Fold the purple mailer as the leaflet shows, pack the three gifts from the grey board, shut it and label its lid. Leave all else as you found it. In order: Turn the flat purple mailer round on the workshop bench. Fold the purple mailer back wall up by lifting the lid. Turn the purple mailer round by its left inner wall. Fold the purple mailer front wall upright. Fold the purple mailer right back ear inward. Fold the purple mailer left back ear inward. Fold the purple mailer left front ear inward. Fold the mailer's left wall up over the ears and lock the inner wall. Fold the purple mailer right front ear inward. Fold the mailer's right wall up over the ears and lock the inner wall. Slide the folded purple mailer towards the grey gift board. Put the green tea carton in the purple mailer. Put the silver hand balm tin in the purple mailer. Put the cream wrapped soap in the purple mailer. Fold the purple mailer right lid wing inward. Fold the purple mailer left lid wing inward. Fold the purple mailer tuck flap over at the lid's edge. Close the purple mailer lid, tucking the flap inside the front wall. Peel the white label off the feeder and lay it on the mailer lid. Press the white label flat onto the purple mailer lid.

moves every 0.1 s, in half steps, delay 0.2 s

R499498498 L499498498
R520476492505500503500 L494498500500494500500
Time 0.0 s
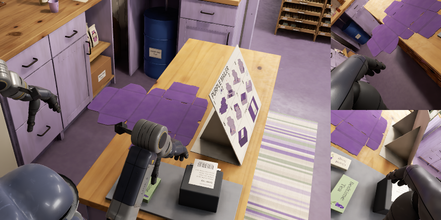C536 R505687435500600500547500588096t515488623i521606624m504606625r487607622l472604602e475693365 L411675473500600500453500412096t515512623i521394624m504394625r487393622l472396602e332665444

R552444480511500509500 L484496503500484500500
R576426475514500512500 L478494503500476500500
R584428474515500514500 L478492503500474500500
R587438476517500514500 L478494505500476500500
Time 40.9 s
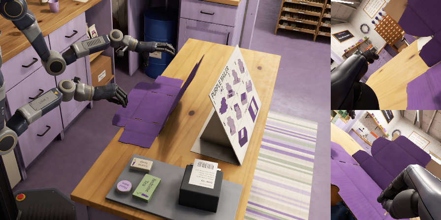C536 R460714553560579510576439524000t511547622i521547624m503552626r487550622l473552609e365701476 L499706627557582500419556520096t515536606i521370607m504370608r487369604l470376585e383695599

R418554423487504506500t504497501i500501500m501497498r500501500 L453490422526560523500
R427564424491502505500t503496501i501502500 L459494414526560523500
R454542451t503496501i501502501m500498498 L463498407525560522500
R485514484498500501500t503498501i501502501 L467500399525560522500
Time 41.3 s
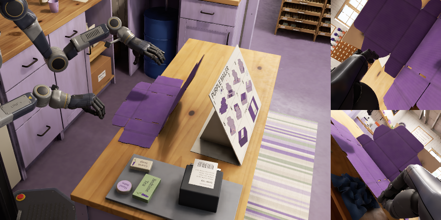C536 R440721537556583500580447528000t511547622i521547624m504553627r488550622l473553609e343694466 L486703612540591495431534564096t515536606i521370607m504370608r487369604l470376585e386693603

Rt502498501i501502501m500498499 L475502391526558523500
Rm500498499 L480504393523554520500
Rt502497500 L486502433512534513500
Rm500498499
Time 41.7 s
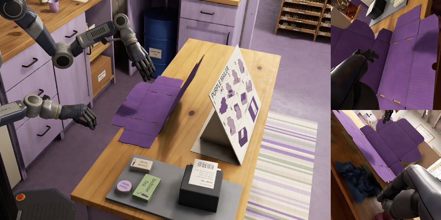C536 R434727531555584498580448529000t512547621i522549625m503553626r487551622l473553609e336690462 L479703590522597501464508593096t515536606i521370607m504370608r487369604l470376585e394688605

Ri501501500 L498498499
Rt501497501
Rt501497501
hold
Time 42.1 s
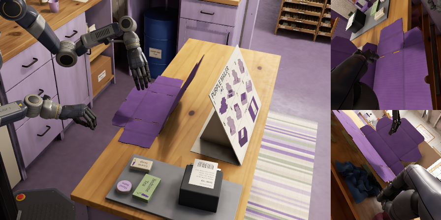C536 R434727531555584498581448529000t512546621i522548625m503552626r487551622l473553609e336690462 L477704582517599503478501598096t515536606i521370607m504370608r487369604l470376585e398686604

Ri501504502
R498500501 L499500498
Rt501497501
hold
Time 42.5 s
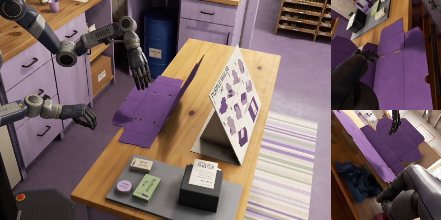C536 R434727531555584498581448529000t512545621i523547625m503552626r487551622l473553609e336690462 L477704582517599503478501597096t515536606i521370607m504370608r487369604l470376585e398686604

Rt500498501
hold
B500502498
Ri500499500m500498499 B501509493
L498498501 B503519485
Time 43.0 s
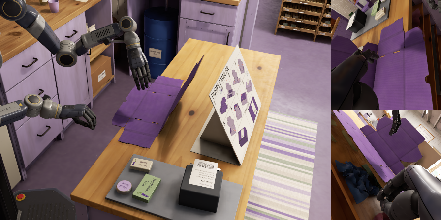C536 R434727531555584498581448529000t513543622i524551626m503552626r487551622l473553609e337690462 L477704582517599503478501597096t515536606i521370607m504370608r487369604l470376585e398686604

Rt499500500m501498499 B505529478
Ri499499500 B507538471
B508546465
Rt499500501i499499500 B510553460
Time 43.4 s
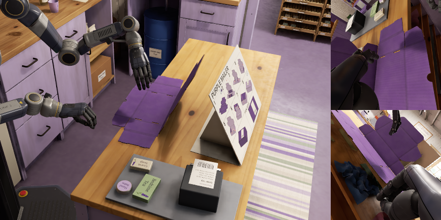C536 R434727534554584496582448525000t513543622i524550626m503551626r487551622l473553609e334690470 L479704583517598503482501598096t515536606i521370607m504370608r487369604l470376584e401686609

B511557456
B512560453
Ri500499500 B512562452
B512563451
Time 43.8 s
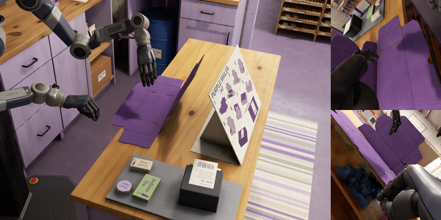C536 R435727547553584489584448515000t512543622i523550626m504551626r487551622l473553609e328690495 L486704590517599500494501600096t515536606i521370607m504370608r487369604l470376584e412686625

B512561452
B511558455
Ri499498499 B510554459
R497500497 B509548463
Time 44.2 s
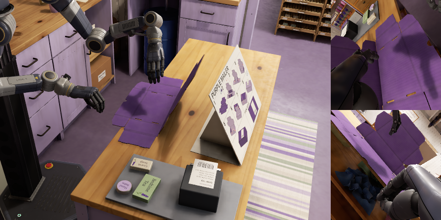C536 R439727561551584481586448503000t512543623i523550626m504551626r487551622l473553609e325690526 L496704596517599497509501600096t515536606i521370607m504370608r487369604l470376585e428686642

B508541468
B506533474
B504524482
B502514490
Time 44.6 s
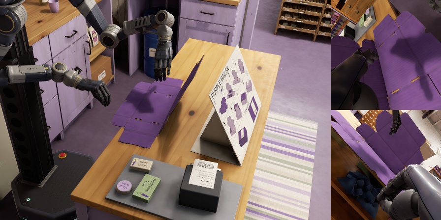C536 R444727573548584475585448493000t512543623i522550625m504551626r487551622l473553609e326690550 L505704601516599495521501598096t515536606i521370607m504370608r487369604l470376585e442686653

hold
hold
hold
hold
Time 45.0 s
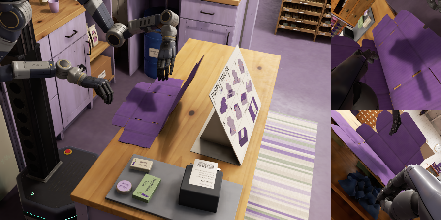C536 R446727576547584473585448489000t512543623i522550625m504551626r487551622l473553609e327690558 L507704602516599495524501597096t515536606i521370607m504370608r487369604l470376585e447686657

hold
hold
Rt500500499
hold
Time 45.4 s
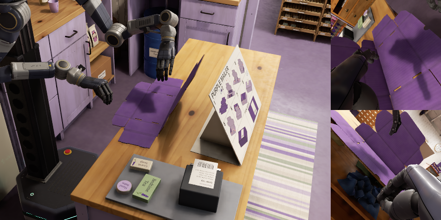C536 R445727575548584473585448489000t512543623i522550625m504551626r487551622l473553609e327690558 L507704601516599495524501597096t515536606i521370607m504370608r487369604l470376585e446686656

Ri499498499
hold
Rt500500501i500499500
Rt499488503i501514503m499506501r500502501
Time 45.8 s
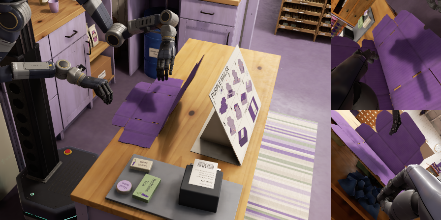C536 R446727575548584473585448489000t512543622i522549625m504551626r487551622l473553609e327690558 L507704601516599495524501597096t515536606i521370607m504370608r487369604l470376585e446686657

Rt499462504i502544502m499532503r498516503l497508502
Rt499439495i503566490m499561495r498548500l491528501
Rt501442487i499561480m501566485r498566489l492552490
Rt502457481i497535483m501547480r502556482l499558476
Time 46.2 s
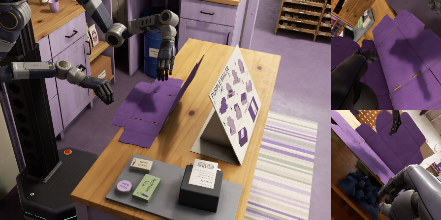C536 R446727575548584473585448490020t511529625i523567629m503562628r487555623l472555610e327690558 L507704601516599495524501597096t515536606i521370607m504370608r487369604l470376585e446686657

Rt499478486i497512491l504539478
Rt502491492i498506494m500507493
Rt502497496i499504496r501507495l503507492
R494512502499502496500l502505494 L496502487
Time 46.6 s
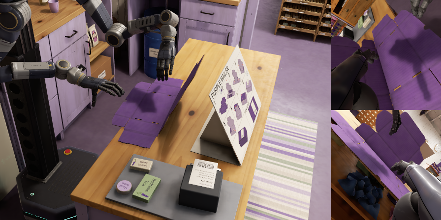C536 R446727575548584473585448490096t512467610i522626611m504629610r487624609l467617592e327690558 L507704601516599495524501597096t515536606i521370607m504370608r487369604l470376585e446686657

R485548505493504485500r500503498 L490514440501500504500
R477578507489506476500t501500500 L484528400502502506500
R481582506487508472500 L485542388504502507500
R492574502489508470500 L486554393505500509500
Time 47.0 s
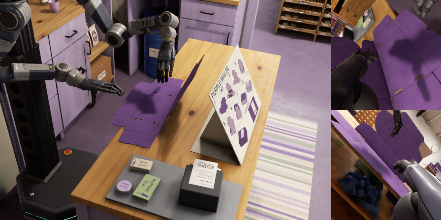C536 R444732576551581470582444489096t514464606i521630607m504630608r488631605l469625583e328690557 L506705596515599495524501597096t515536606i521370607m504370608r487369604l470376585e447685654

R506568498489510470500 L490564413502500508500
R515558495491510476500 L491566438500500506500
R528538489493508485500 L494560468
R539520484496504495500 L495552489
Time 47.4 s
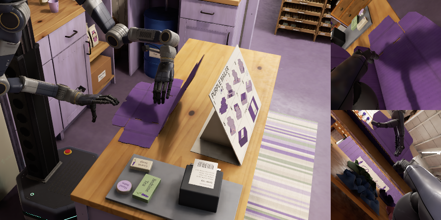C536 R443748576565564460567426491096t515464606i521630607m504630608r488631605l469625583e340696554 L503717573508600498525499597096t515536606i521370607m504370608r487369604l470376584e450681643

R553508482 L495544497
R554494484 L496534499
R522464489 L497522503
R496438493 L497522503t500499501
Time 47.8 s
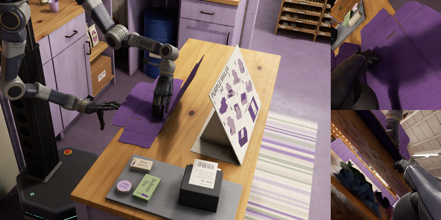C536 R453753572568558455561421491096t515464606i521630607m504630608r488631605l469625583e352700556 L503729568507600498525501597096t515537606i521370607m504369607r487369604l470376585e449681640

R500430492 Lm500501502
R520430490 Li500501500
R540440486m499505497 Lt500498502i500501500m500502503
R554452484m498506496r500501499 Lt501498503
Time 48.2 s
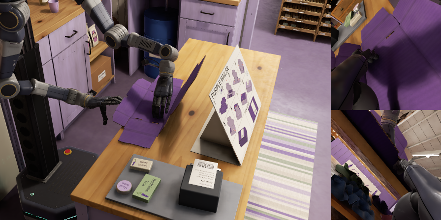C536 R455742571568559455562422491096t515464606i521630607m505626610r488630605l469625583e346698556 L503729568508600497525501597096t515537605i521370607m504369607r487369604l470376585e449681640

R563466481502498501500m499506496
R564482478504498507500m499505497
R553492482508496519500i501506496m500503499 L494524506503502503500i501501501m502503503
R536508487509492524500i501505497m500499501
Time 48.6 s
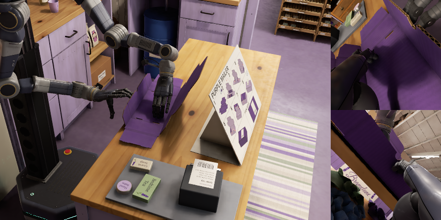C536 R465732567568559456562422491096t515464606i521625610m504630608r488631604l469625583e348699557 L503729568508600497524501597096t515537605i520370606m502368607r487369604l470376584e449681640

R521534494507494517500i501504498m501497502
R510548497505498509500 Lt500498503i501501501m503504504
R502536499i502501500
Ri502497503m501494504
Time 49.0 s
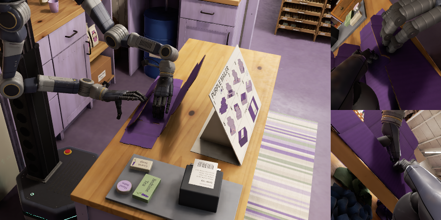C536 R474734565562569462571430490096t515464606i520632605m503633607r488631604l469625583e352700558 L503729568508600497524501597096t515537606i521370607m502368607r487369604l470376585e449681640

R500518500i503495505m502492505 L495522504m504505503
Ri503493505m502491505 Lt500497502i500501501
Ri503493506m502489506
Ri503492506m502488507 Lt501497502m505506503
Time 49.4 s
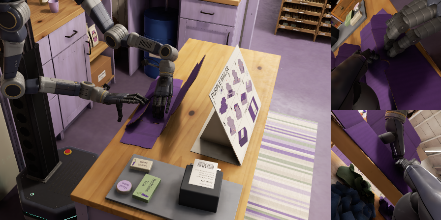C536 R474736565563568462570430489096t515464606i520636602m503637604r488631604l469625583e353700558 L503729568508600497524501597096t515537606i522370607m502368608r487369604l470376585e449681640

Ri503490507m502488507
Ri503490507m502488507
Ri503490507m502487507 Lm505506504
R498522501i503490507m502487507 Lt501497503
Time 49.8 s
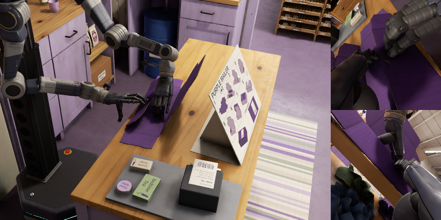C536 R474736565563568462570429489096t515464606i520634604m503634606r488631604l469625583e353700558 L503729567508600497524502597096t515537605i522370607m503369607r487369604l470376585e449681640

Ri503490506
Ri503490506m502487506 Lm504507504
Lt501496504i499500500
Ri502491506m502488506
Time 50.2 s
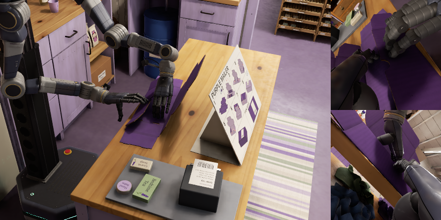C536 R474735565563567462569429489096t515464606i521631606m504632607r488631604l469625583e353700558 L503729567508600496524502597096t515537605i522370607m504369608r487369604l470376585e449681640

hold
Lm503507504
hold
hold
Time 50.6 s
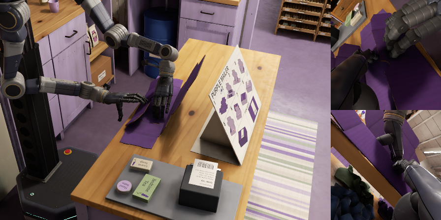C536 R474735565564567462569429490096t515464606i521630607m504630608r488631604l469625583e353700558 L503729567508600496524502597096t515537606i521370607m505369608r487369604l470376585e449681640

hold
hold
Rm503489505
Li501500500m502507505
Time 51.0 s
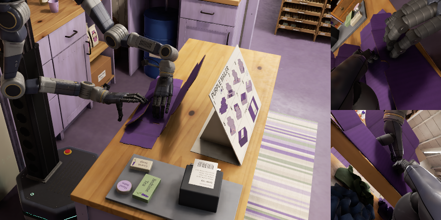C536 R474735565564567462569429490096t515464606i521629607m504630608r488631604l469625583e353700558 L503729568508600496524502597096t515537606i521370607m505369608r487369604l470376585e449681640

Rm503490505 Lt502496503
hold
Lm501507504
hold
Ri501493505
Rm502490504 Lm501507504
hold
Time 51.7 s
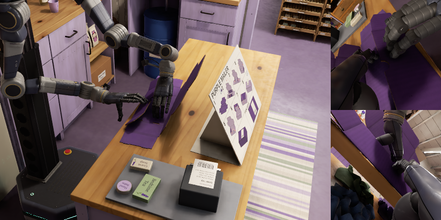C536 R474735565564567462569429490096t515464606i522630607m504629608r488631604l469625583e353700558 L503729567508600496525502597096t515537605i521370607m505370608r487369604l470376585e449681640

Rm502491504 Lt502496504m501507504
hold
hold
Rm502492504 Lm500507504
Ri500493504
Rm502493504
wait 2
Rm502493504
Lt503496504
Rm503494504
Lt503496503
R499514498
R494488500500500506500
R485472505498504499500
R469482509492508488500i500498502m501498501
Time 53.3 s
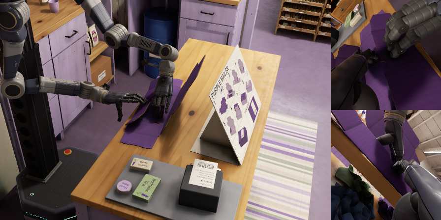C536 R474735565563568462570429490096t515464606i521629608m504629609r488631604l469625583e353700558 L503729567508600496525502597096t515537605i521370607m504370608r487369604l470376585e449681640

R452502515490508480500i500501500m499503498 Lt502495504
R434520522494502487500i500502499m498506497
R434524522499500496500i500503498m498505497 Lt501495504
R460516512i500505497
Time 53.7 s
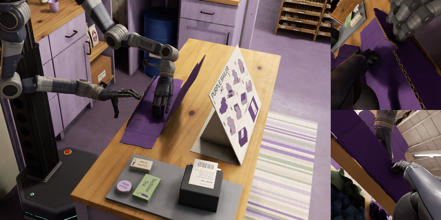C536 R468731567567559456562422490096t515464606i522624611m506625611r488631604l469625583e349699557 L503729567507600496525502597096t516537605i522370607m505370608r487369604l470376585e449681640

Lm499506504
Rm500501499
Ri499501499 Lt501495504
hold
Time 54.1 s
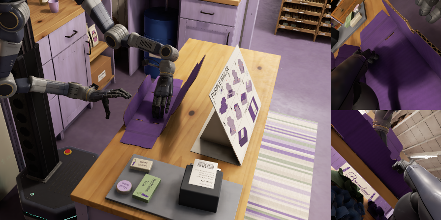C536 R458734569569558456561421491096t515464606i522629608m504630609r488631604l469625583e344697556 L503729567507600496525502597096t516537605i522370607m505370608r487369604l470376585e449681640

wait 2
R502502499 Lm499506504
hold
Lt500495504
Lm498506504
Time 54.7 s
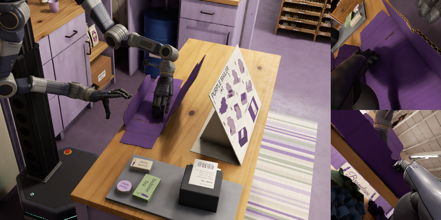C536 R459734570568558456561421491096t515464606i521630607m504631608r488631604l469625583e345698556 L503729567507600496525502597096t515537605i522370607m504370608r487369604l470376585e449681640

R498500501 L495522506
R484474495502506514500e472490511 L486512508506498506500
R464440486508516533500e444480521 L470496511508498512500
R455420476511518543500 L445492517510498518500
R456416472512516545500 L419496523509498522500t503498502m502504502
R462424464513514542500 L414500526508498519500t501502499m503502501
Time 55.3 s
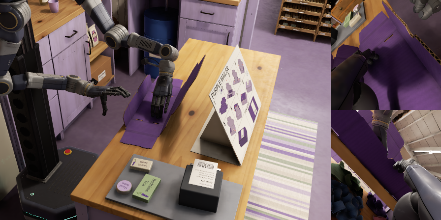C536 R455728568558567454569430485096t515464606i521630607m504631608r488631604l469625583e339695559 L500728568503600498524501597096t513535607i522370607m501371609r487369604l470376585e448681641

R470438457515512542500 L421502530505500511500t500503498m503501500
R477458453514506538500 L432504529504504505500t499503498m503500500
R481476445514502531500 L441504526503506503500t500502498m502499499
R494486431516498524500 L455502522502510501500
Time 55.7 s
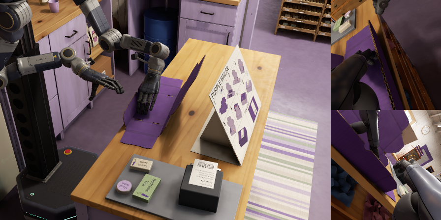C536 R445713560527586457586458470096t515464606i521630607m504631608r488631604l469625583e335694564 L483727573491600502523501597096t516534608i522370607m503373610r487369604l470376585e440689646

R512490415518494518500 L467502516502512501500t500501499m501499499
R528494408519494515500 L480502510502508501500
R543496407521494513500 L493500504502504499500m500499500
R555496420523494514500 L526498511499502490500m499499500
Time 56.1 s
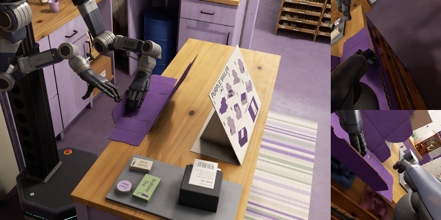C536 R444709545510595469592480467096t515464606i521630607m504631608r488631604l469625583e343697567 L473728578490599503529500596096t515536606i521370607m505372609r487369604l470376585e433693649

R564498435524494518500 L564496524494500479500m499499500
R570502447527496521500 L589494531492500480500m499499500
R574504454533498526500 L595498532493500483500
R576506456534498529500 L570512523496500489500
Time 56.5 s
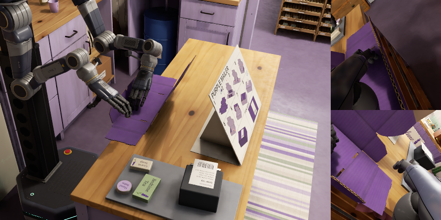C536 R456709527499599486595497469096t515464606i521630607m504631608r488631604l469625583e369701558 L480727580498600501530500595096t515536606i521370607m505370608r487369604l470376585e434693650

R575508456535498531500 L533528511
R549506470525498522500 L507524504
R519502488511500507500 L499522502i499501500m498503502
Lt498499501
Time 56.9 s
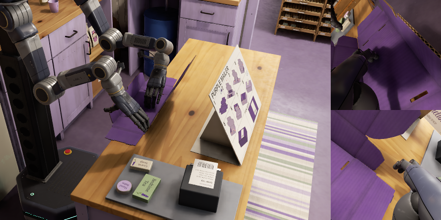C536 R472711518476596512593527474096t515464606i521630607m504631608r488631604l469625583e397692540 L495729585506600497531501595096t516537605i522370607m506367607r487369604l470376585e440690651

L499520504m498504503
Li499501501m498505503
Lt498498502m498506504
R501500502
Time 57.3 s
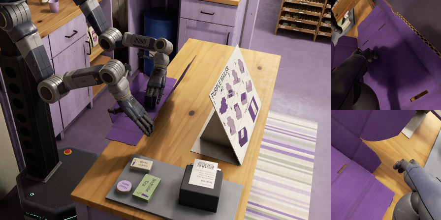C536 R474711516472595517592531476096t515464606i521630607m504631608r488631604l469625583e401689538 L495729585507600497531501595096t516537605i522370606m505367606r487369604l470376585e440689650

R501500504 Li499502502m498507505
R503500503 Lt497498502
R502500501 Lm498508505
hold
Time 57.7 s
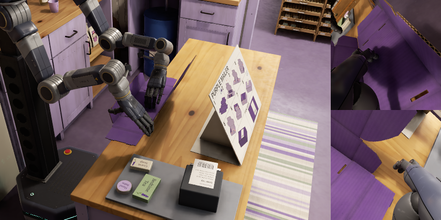C536 R474711517473595517592531476096t515464606i521630607m504631608r488631604l469625583e401690538 L496729585507600497531501595096t516537605i521370606m504367606r487369604l470376585e440689650

Lt496497503i499502502m498509506
R505504511
R517520541500498500500 Lm498510506
R519528563 Lt495497503
R501514558498498501500 Li499502501m498511506
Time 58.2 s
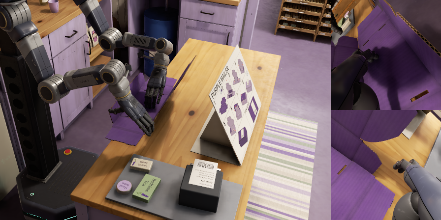C536 R474711517473595517592531476096t515464606i521630607m504631608r488631604l469625583e401690539 L495729585507600496531501595096t516537605i521370607m504367607r487369604l470376585e440689650

R477496547
R462484545 Lm498512506
R461480552i502499500 Lt494497503
R477482561i502499501 L499522504m498512506
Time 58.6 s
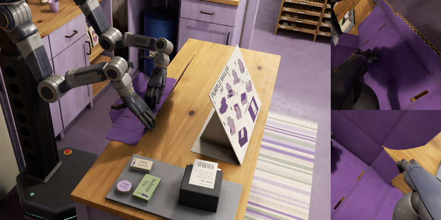C536 R474714529472595515592531476096t515464606i520631606m504631608r488631604l469625583e398692543 L496729585507600496531501595096t516537606i521370607m504367607r487369604l470376585e440689650

R496488568i502498501 Lt494496504i499502501
R520496565 Lm499512506
R542504554i504498501 Li499502500m499513506
R558514539
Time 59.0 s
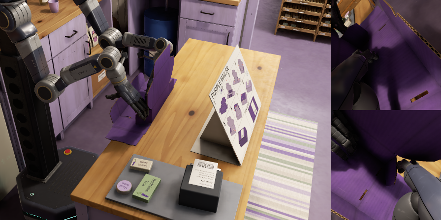C536 R468710542472595516592531476096t515464606i519630606m504631608r488631604l469625583e394695548 L495729585507600496531501595096t516537606i521370607m503368607r487369604l470376584e440690650

R557520522i504501500
R534514508
R511504501 Li500500501m500513507
hold
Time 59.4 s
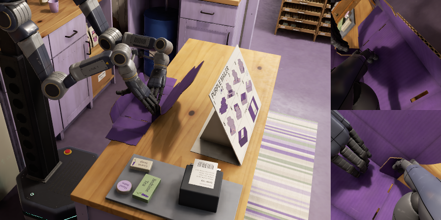C536 R479713550472595515592531476096t515464606i522628608m504631608r488631604l469625583e401692549 L496729585507600496530501595096t515537606i520372607m503369607r487369604l470376585e440690650

Ri500502499 Lt494495503
Ri499502499 Li501500500
hold
Ri498501499
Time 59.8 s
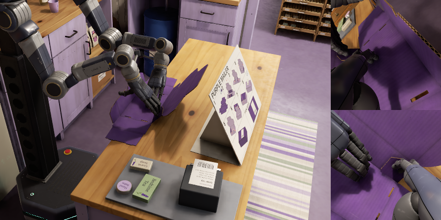C536 R480713551472595515592531477096t515464606i523629608m504631608r488631604l469625583e401692549 L496729585507600496530501595096t515537606i520371607m503370608r487369604l470376585e440690650

Li501499500
hold
hold
R484460469t500504505i499495505m500494505r500494505l502495506 Lt496495504
R466426437501498498500t500512510i500488510m500488510r500488510l503490511 Lm500512507
